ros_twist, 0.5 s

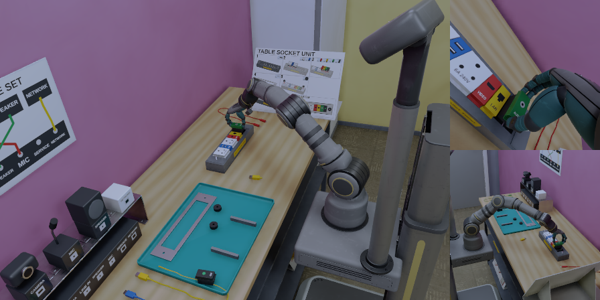R 567 -288 86, 0 -12 -99, 100 0 0, 44, tips 12 10 105, 17 66 105, 3 67 105. Base. Camera -57 965 900, 40 -73 -56, -90 -43 -10

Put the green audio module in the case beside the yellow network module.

twist: {linear: {x: 0.001, y: 0.001, z: -0.048}, angular: {x: 0.00, y: 0.00, z: 0.00}}
gripper: {position: 0.029}
thumb: {thumb_x: 0.000, thumb_y: 0.000, thumb_z: 0.000}
index: {index_x: 0.000, index_y: 0.000, index_z: 0.000}
middle: {middle_x: 0.000, middle_y: 0.000, middle_z: 0.000}
cmd_vel: {linear: {x: 0.000, y: 0.000}, angular: {z: 0.000}}
